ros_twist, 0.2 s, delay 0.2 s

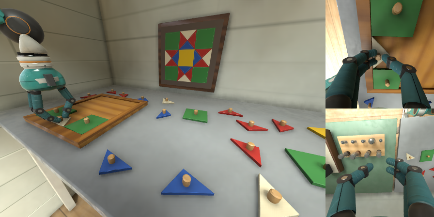R 375 -541 296, -1 0 -100, 0 100 0, 28, tips 0 -23 145, 12 22 147, -12 22 147. L 318 482 41, 0 1 -100, 100 0 0, 9, tips 0 13 146, 12 -14 147, -12 -12 147. Base. Camera 184 41 208, 82 40 -41, 44 -90 0

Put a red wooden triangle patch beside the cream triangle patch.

right_twist: {linear: {x: 0.000, y: 0.000, z: 0.000}, angular: {x: 0.00, y: 0.00, z: 0.00}}
right_gripper: {position: 0.029}
right_thumb: {thumb_x: 0.000, thumb_y: 0.000, thumb_z: 0.000}
right_index: {index_x: 0.000, index_y: 0.000, index_z: 0.000}
right_middle: {middle_x: 0.000, middle_y: 0.000, middle_z: 0.000}
left_twist: {linear: {x: 0.010, y: -0.053, z: 0.086}, angular: {x: -0.02, y: -0.01, z: -0.17}}
left_gripper: {position: 0.029}
left_thumb: {thumb_x: 0.000, thumb_y: 0.008, thumb_z: 0.000}
left_index: {index_x: 0.000, index_y: 0.000, index_z: 0.000}
left_middle: {middle_x: 0.000, middle_y: -0.008, middle_z: 0.000}
cmd_vel: {linear: {x: 0.000, y: 0.000}, angular: {z: 0.00}}
